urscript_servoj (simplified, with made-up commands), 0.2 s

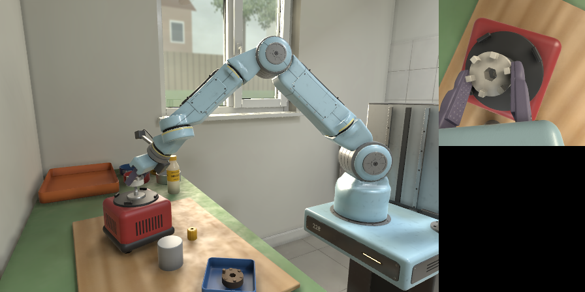R joints 28 39 11 94 -80 28 -99, 661 -285 1046, 45 -48 -75, -74 -68 0, 47. Torso joints 580. Base. Camera 787 510 1277, -43 -88 -18, -90 44 -1
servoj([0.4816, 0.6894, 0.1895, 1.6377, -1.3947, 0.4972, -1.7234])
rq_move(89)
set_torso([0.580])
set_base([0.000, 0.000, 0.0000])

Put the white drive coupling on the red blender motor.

servoj([0.4588, 0.7051, 0.1567, 1.6538, -1.4418, 0.4690, -1.6454])
rq_move(121)
